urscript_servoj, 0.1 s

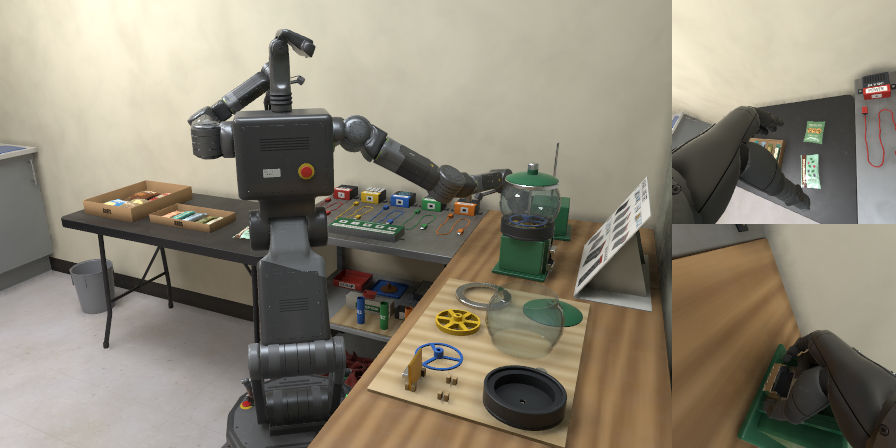R joints -24 56 46 54 43 -39 -29, 156 -889 43, -27 -45 -85, 86 -51 -1, 40, tips 16 9 124, 15 85 125, 6 44 68, -10 42 60, -22 40 55. L joints 89 10 -58 92 50 -110 64, 501 -6 383, 0 0 -100, -100 0 0, 96, tips 15 12 123, 21 -106 124, 4 -106 125, -13 -107 122, -28 -104 102. Torso joints 387. Base. Camera -1648 47 718, 94 -12 -33, -13 -99 -2
servoj([-0.4260, 0.9782, 0.8096, 0.9465, 0.7488, -0.6880, -0.5063]) # right
rq_move(149) # right
set_thumb([0.016, 0.009, 0.124]) # right
set_index([0.015, 0.085, 0.125]) # right
set_middle([0.006, 0.044, 0.068]) # right
set_ring([-0.010, 0.042, 0.060]) # right
set_little([-0.022, 0.040, 0.055]) # right
servoj([1.5484, 0.1754, -1.0184, 1.5989, 0.8789, -1.9140, 1.1097]) # left
rq_move(0) # left
set_thumb([0.015, 0.012, 0.123]) # left
set_index([0.021, -0.106, 0.124]) # left
set_middle([0.004, -0.106, 0.125]) # left
set_ring([-0.013, -0.107, 0.122]) # left
set_little([-0.028, -0.104, 0.102]) # left
set_torso([0.387])
set_base([0.000, 0.000, 0.0000])

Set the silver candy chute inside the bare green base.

servoj([-0.4233, 0.9782, 0.8060, 0.9452, 0.7494, -0.6876, -0.5063]) # right
rq_move(145) # right
set_thumb([0.013, 0.007, 0.124]) # right
set_index([0.014, 0.083, 0.125]) # right
set_middle([0.006, 0.044, 0.073]) # right
set_ring([-0.010, 0.043, 0.063]) # right
set_little([-0.022, 0.040, 0.062]) # right
servoj([1.5488, 0.1739, -1.0189, 1.5979, 0.8785, -1.9143, 1.1100]) # left
set_base([0.000, 0.000, 0.0002])
